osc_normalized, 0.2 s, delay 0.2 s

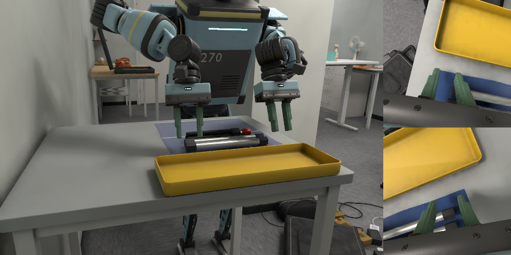R 620 -320 59, 37 -6 -93, -21 -98 -2, 40. L 644 -69 60, 41 -2 -91, -5 -100 0, 29. Base. Camera 1275 -542 275, -91 31 -28, 33 95 1

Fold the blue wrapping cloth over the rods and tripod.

[0.010, -0.013, -0.052, -0.001, -0.017, 0.046, 0.27, -0.001, -0.008, -0.026, 0.000, 0.000, 0.000, 0.47, 0.000, 0.000, 0.000]
